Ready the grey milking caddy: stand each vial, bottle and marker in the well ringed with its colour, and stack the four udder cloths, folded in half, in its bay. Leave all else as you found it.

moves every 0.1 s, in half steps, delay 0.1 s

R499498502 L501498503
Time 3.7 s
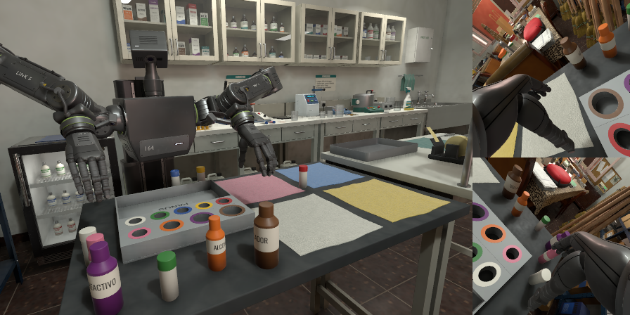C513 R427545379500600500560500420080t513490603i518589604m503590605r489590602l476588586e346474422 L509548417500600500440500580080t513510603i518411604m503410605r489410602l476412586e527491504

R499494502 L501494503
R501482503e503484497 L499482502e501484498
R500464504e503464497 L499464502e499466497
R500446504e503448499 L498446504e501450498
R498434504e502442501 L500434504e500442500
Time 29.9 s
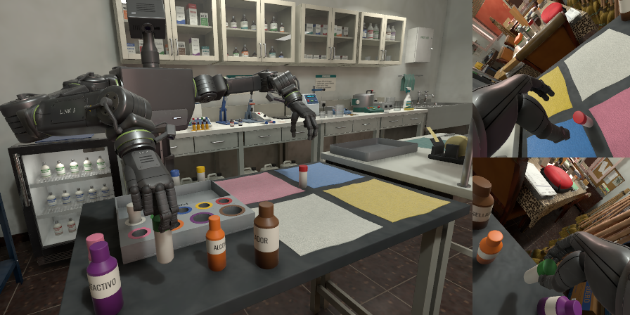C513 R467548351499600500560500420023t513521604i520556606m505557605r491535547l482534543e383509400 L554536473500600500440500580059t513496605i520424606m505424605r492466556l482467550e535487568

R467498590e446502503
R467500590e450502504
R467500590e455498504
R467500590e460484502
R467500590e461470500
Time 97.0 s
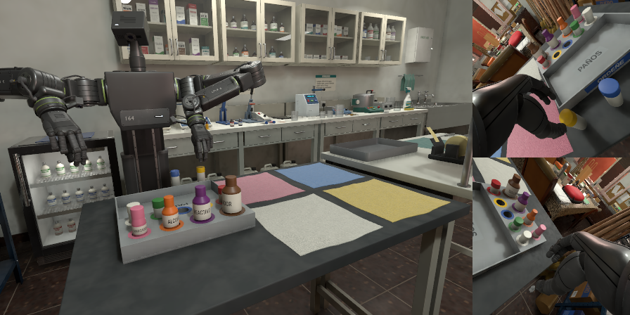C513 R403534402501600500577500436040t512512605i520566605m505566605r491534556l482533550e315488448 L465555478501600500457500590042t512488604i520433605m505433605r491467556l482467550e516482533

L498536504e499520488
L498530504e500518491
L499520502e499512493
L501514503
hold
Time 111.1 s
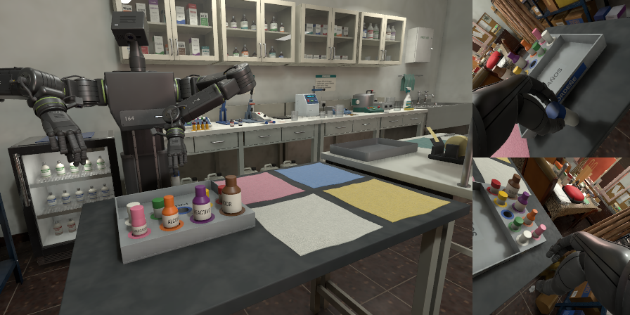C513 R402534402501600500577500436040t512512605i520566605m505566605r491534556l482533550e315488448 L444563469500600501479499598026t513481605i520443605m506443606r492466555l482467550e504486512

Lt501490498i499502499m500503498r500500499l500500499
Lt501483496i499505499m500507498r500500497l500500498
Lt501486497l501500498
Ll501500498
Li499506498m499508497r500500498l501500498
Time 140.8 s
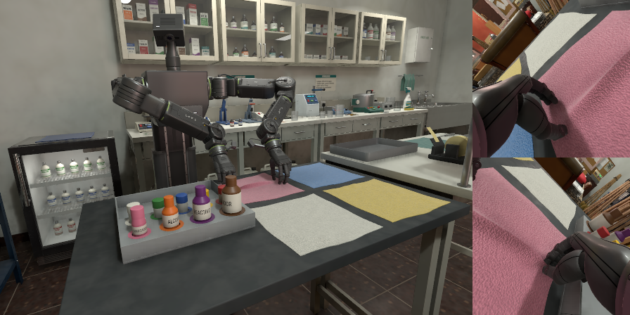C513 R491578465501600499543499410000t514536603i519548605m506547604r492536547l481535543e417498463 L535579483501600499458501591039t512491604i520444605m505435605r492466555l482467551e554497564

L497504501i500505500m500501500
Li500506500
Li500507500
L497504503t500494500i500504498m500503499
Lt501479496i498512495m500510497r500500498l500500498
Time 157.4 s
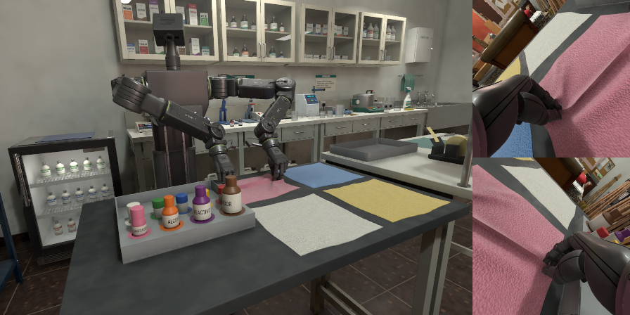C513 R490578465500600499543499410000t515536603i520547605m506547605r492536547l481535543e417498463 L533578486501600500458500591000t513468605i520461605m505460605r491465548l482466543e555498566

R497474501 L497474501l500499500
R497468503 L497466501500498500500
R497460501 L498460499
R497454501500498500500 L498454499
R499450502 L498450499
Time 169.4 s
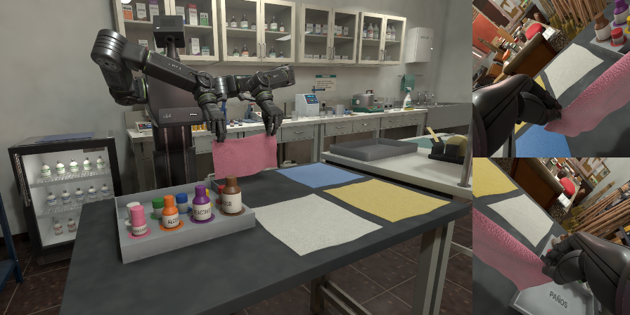C513 R483535463501600499544499410000t515536603i520547605m506547605r492536547l481535543e404464464 L527535483501600499455502589000t513468605i520460605m505460605r492464547l482465543e554482570

R434496475e435494489 L434494475
R434498475e434498491 L432498476501500503500
R434500475e433500492 L434500477e478478436
R434500477500500500500e431502493 L434500477e472466435
R434500477e430504495 L434498475e466458434
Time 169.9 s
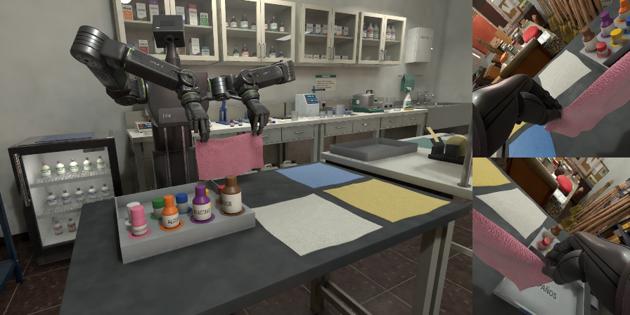C513 R470534458501600499544499410000t515536603i520547605m506547605r492536547l481535543e390462462 L514534478500600499455501589000t513468605i520460605m505460605r492464547l482465543e551478558

R434500477 L434498475e461454435
R434500475e426518498 L434500475e461464435
R434500475 L434500475e458466438
R436500476 L435500478e451468437
R436500476 L436498476e453470442
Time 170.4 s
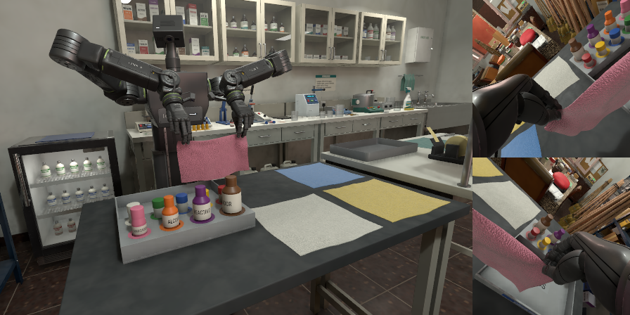C513 R457534453501600499544499410000t515536603i520547605m506547605r492536547l481535543e375464462 L500534473500600499455500589000t513468605i520460605m505460605r492464547l482465543e544470544

R436498476 L435498478e453476444
R435500478 L435500478e448478444
R435500478 L435500478e443474446
R435500478 L436500476e442478448
R436500476 L436500476e445486452
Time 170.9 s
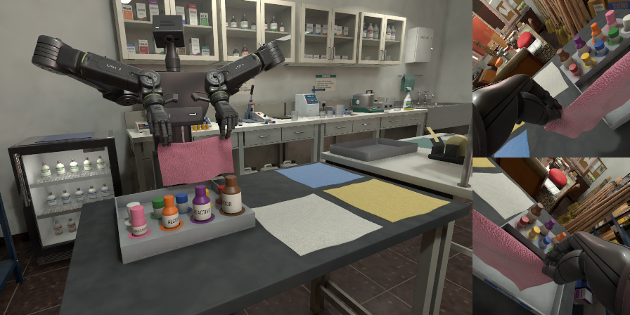C513 R443534447501600499544499410000t515536603i520547605m506547605r492536547l481535543e359467464 L487534467500600499455500589000t513468605i520460605m505460605r492464547l482465543e533464533

R436500476e429532523 L436498476e441484454
R436500476 L436498476e436480456
R436500476 L436498476e435484458
R438500477e437538529 L437500479e441494461
R445502480e445544526 L445504480
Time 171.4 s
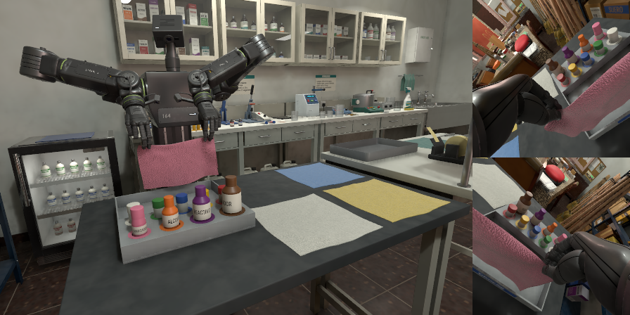C513 R430534442501600499544499410000t515536603i520547605m506547605r492536547l481535543e345473470 L473534462500600500455500589000t513468605i520460605m505460605r492464547l482465543e520459523

R454506484 L454508484
R467514490 L467514490
R481518494 L480518496
R490518498 L492516499
R497514501 L497514501
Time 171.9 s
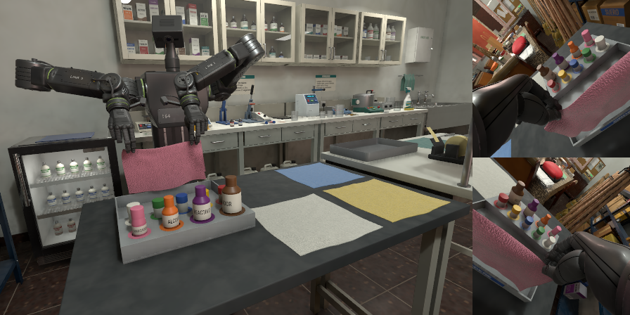C513 R420536438501600499544499410000t515536603i520547605m506547605r492536547l481535543e336480474 L464536458500600500455500589000t513468605i520460605m505460605r492464547l482465543e512461517

hold
hold
R500500504500498500500 L501500503
hold
hold
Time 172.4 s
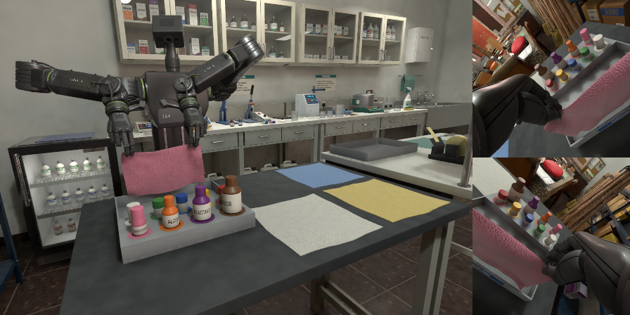C513 R420538438501600499545499410000t515536603i520547605m506547605r492536547l481535543e335481474 L463538458500600499455500589000t513468605i520460605m505460605r492464547l482465543e512462516

R501498503
hold
hold
R505498504 L505498504
hold
hold
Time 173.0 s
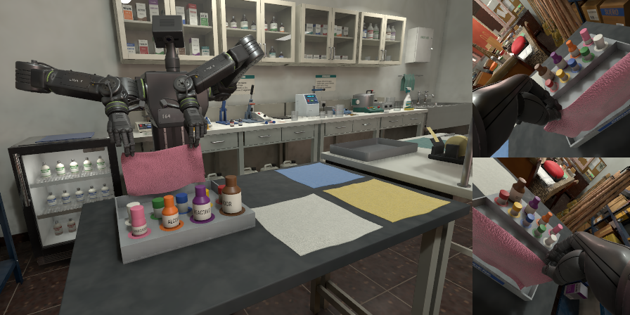C513 R420539438501600499545499411000t515536603i520547605m506547605r492536547l481535543e335481474 L464538458500600499455500589000t513468605i520460605m505460605r492464547l482465543e512462516

hold
R501498503
hold
hold
hold
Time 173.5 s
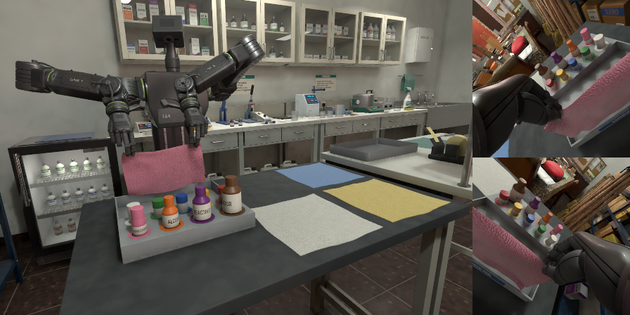C513 R420539438501600499545499411000t515536603i520547605m506547605r492536547l481535543e336481474 L464538458500600499455501589000t513468605i520460605m505460605r492464547l482465543e512462516

hold
hold
hold
hold
hold
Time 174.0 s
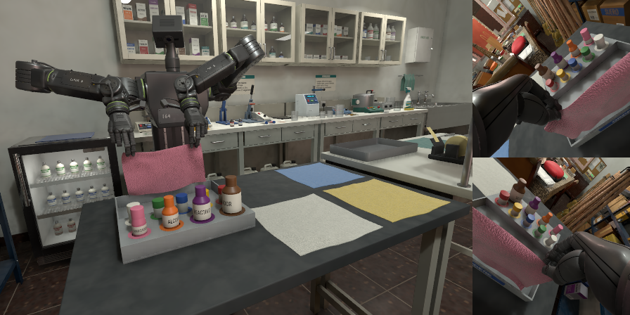C513 R420538438501600499545499411000t515536603i520547605m506547605r492536547l481535543e336481474 L464538458500600499455501589000t513468605i520460605m505460605r492464547l482465543e512462516

hold
hold
hold
hold
hold
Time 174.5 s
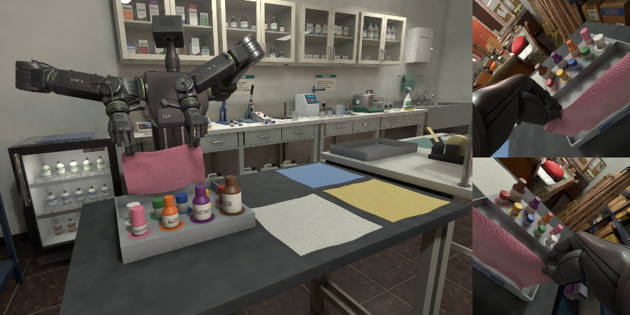C513 R420538438501600499545499411000t515536603i520547605m506547605r492536547l481535543e336481474 L464538458500600499455501589000t513468605i520460605m505460605r492464547l482465543e512462516

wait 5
R501500503 L501502503
R501504503 L501506503
R502510501 L501512503
R502514501 L501516503
R504520502 L504520502
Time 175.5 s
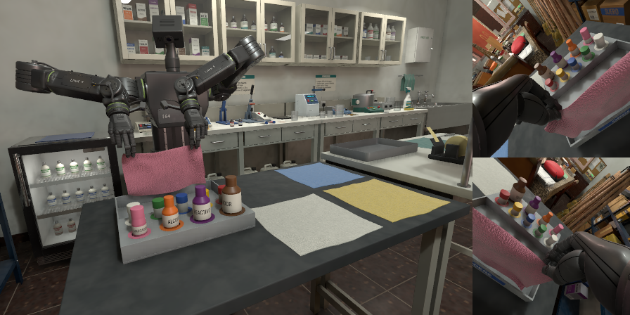C513 R420540438501600499545499411000t515536603i520547605m506547605r492536547l481535543e336481474 L464540458500600499455501589000t513468605i520460605m505460605r492464547l482465543e512463516

R504524500 L504524502
R503530497 L504530500
R504532495 L503534497e492518488
R507532490e515518487 L506534492
R508530486e517518486 L508532486
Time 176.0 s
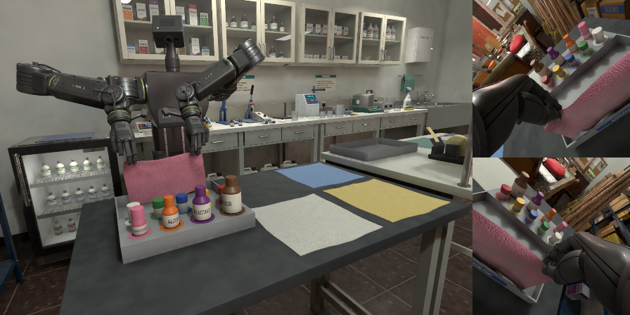C513 R421546437501600500545499411000t515536603i520547605m506547605r492536547l481535543e337483472 L464546457500600499455500589000t513468605i520460605m505460605r492464547l482465543e512466514

R513528481 L513528481
R514526478 L514526478
R515524476 L515524476e505534489
R513522475 L515524476e511546490
R512522477 L515524476
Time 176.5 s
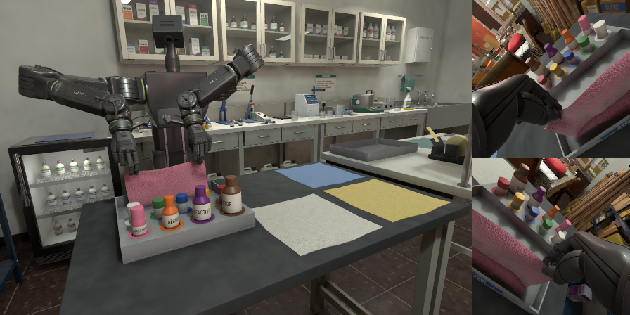C513 R424552432501600500545499411000t515536603i520547605m506547605r492536547l481535543e341485469 L467552452500600500455500589000t513468605i520460605m505460605r492464547l482465543e512471512

R512524477 L514524478
R512524477 L512524477
R512524477 L512524477e501538492
R514524478 L512524477e505544493
R514524478 L514526478e503546493
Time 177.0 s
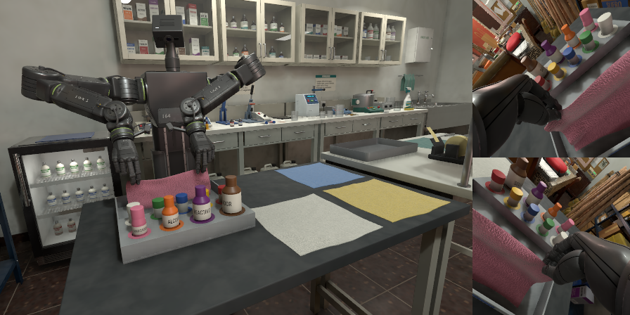C513 R426557427501600500545499411000t515536603i520547605m506547605r492536547l481535543e346486466 L469557447500600500455500589000t513468605i520460605m505460605r492464547l482465543e513478511

R514526478 L514528478
R512526479 L514528478498500499500
R511528481 L512526479
R512526479 L512528479e496540494
R512526479 L512528479e498548495
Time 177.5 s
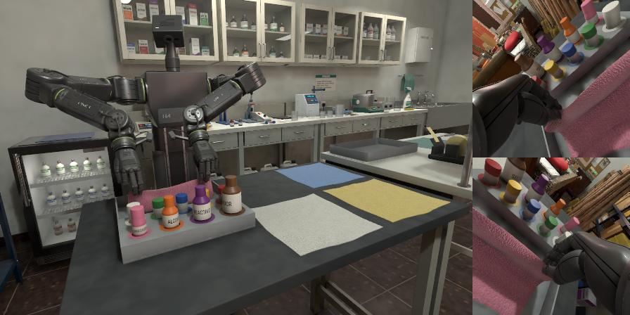C513 R429563422501600500545499411000t515536603i520547605m506547605r492536547l481535543e350488463 L472563442500600500455501589000t513468605i520460605m505460605r492464547l482465543e513486510

R513526480 L513530481
R513528481 L513530481
R510528483 L512528483
R508526486500502500500 L509526484
R507524488 L507522488
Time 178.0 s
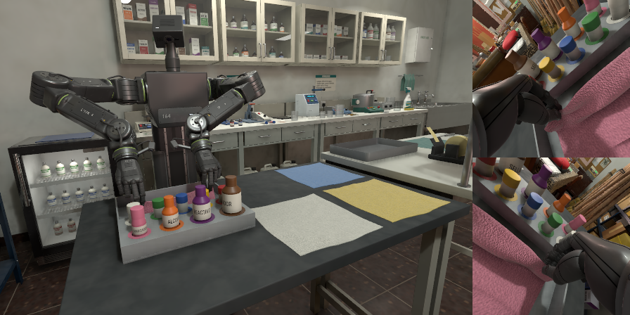C513 R431569417501600500545499411000t515536603i520547605m506547605r492536547l481535543e355491461 L474569437500600499455501589000t513468605i520460605m505460605r492464547l482465543e512493509

R507518490 L507520490
R506514492 L505514493
R504510495 L506510496
R503506499497500501500 L503508499
R502504501 L503504499
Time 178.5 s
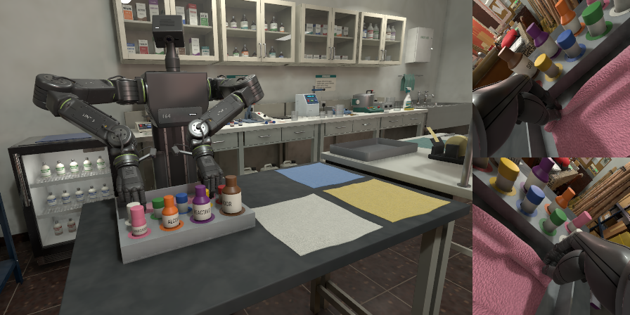C513 R432573414501600500544500410000t515536603i520547605m506547605r492536547l481535543e358494460 L476573435500600499455501589000t513468605i520460605m505460605r492464547l482465543e511497508

hold
hold
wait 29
R502498501 L502500501
R503500499 L503500499
R504502495 L504502495
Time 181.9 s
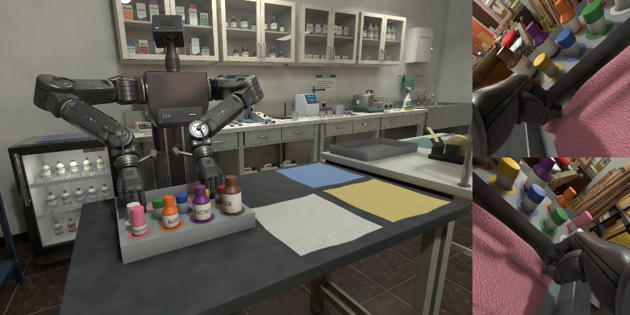C513 R432574414500600499544499410000t515536603i520547605m506547605r492536547l481535543e359494460 L476574434500600499455501589000t513468605i520460605m505460605r492464547l482465543e511497508

R504504491 L505502493
R503504493 L505502493
R504502495 L504502495
hold
hold
